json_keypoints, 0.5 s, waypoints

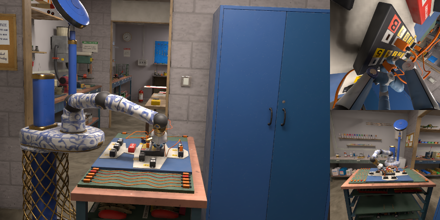R 606 24 78, -28 65 -71, -22 67 71, 22, tips 0 28 100, 15 4 149, -14 3 147. Base. Camera 1235 -1592 555, -34 93 -15, 93 35 4
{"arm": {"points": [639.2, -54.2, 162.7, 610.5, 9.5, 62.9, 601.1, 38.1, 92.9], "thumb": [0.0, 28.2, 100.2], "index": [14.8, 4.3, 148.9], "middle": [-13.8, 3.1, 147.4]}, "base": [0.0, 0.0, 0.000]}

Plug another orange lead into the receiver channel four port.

{"arm": {"points": [639.4, -54.1, 162.2, 611.8, 6.0, 58.6, 600.0, 41.8, 96.1], "thumb": [0.0, 28.2, 102.2], "index": [19.5, 11.0, 147.3], "middle": [-20.3, 10.8, 146.5]}, "base": [0.0, -0.1, 0.000]}
